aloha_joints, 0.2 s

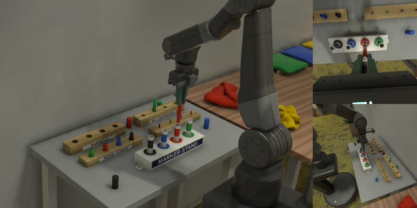R joints 3 24 98 0 57 -4, 464 -88 205, 0 1 -100, 1 -100 -1, 13. Torso joints 492. Base. Camera -517 1135 960, 60 -67 -44, -72 -69 8
[0.060, 0.425, 1.715, 0.006, 1.003, -0.072, 0.12, 0.492, 0.000, 0.000, 0.000]

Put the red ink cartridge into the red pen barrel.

[0.059, 0.439, 1.725, 0.006, 0.980, -0.070, 0.10, 0.492, 0.000, 0.000, 0.000]
